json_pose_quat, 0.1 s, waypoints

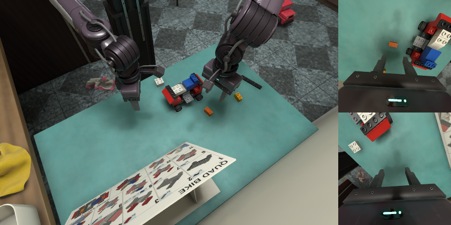R 295 -177 105, 0 0 -100, 86 -51 0, 60. L 424 61 98, 0 0 -100, -98 -22 0, 47. Base. Camera 651 -261 644, -41 24 -88, 54 84 -2
{"right": {"position": [0.295, -0.177, 0.105], "rotation": [0.002, -0.868, -0.497, 0.000], "gripper": 0.060}, "left": {"position": [0.424, 0.061, 0.098], "rotation": [0.001, 0.781, -0.624, -0.001], "gripper": 0.047}, "base": [0.000, 0.000, 0.000]}

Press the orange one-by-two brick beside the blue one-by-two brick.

{"right": {"position": [0.287, -0.228, 0.097], "rotation": [0.001, -0.898, -0.440, 0.002]}, "left": {"position": [0.438, 0.044, 0.046], "rotation": [-0.002, 0.744, -0.668, 0.001]}}
